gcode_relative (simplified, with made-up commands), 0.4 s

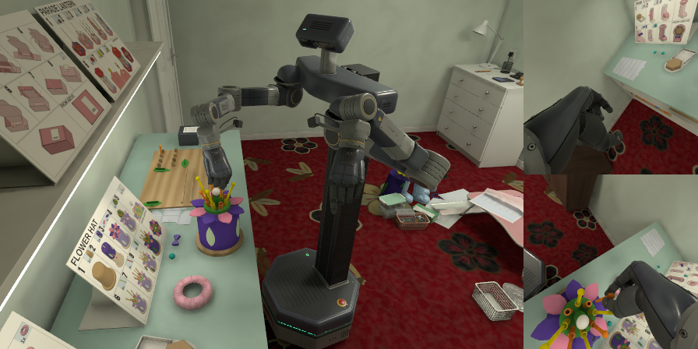R 503 177 1107, 2 -25 -97, -10 96 -25, 0, tips 15 35 124, 17 52 126, 7 44 64, -10 42 58, -21 41 52. L 303 519 1219, 0 0 -100, -64 -77 0, 26, tips 15 -18 125, 15 -75 126, 6 -44 74, -10 -40 66, -22 -39 60. Base. Camera 736 1095 1730, -32 -79 -53, -93 38 0

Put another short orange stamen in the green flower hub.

T1 G91 G1 X-1.3 Y-0.4 Z-4.2 A-0.6 B-0.1 C0.2 S0.0
T2 G91 G1 X-0.4 Y0.3 Z0.0 A0.0 B0.0 C0.0 S26.5
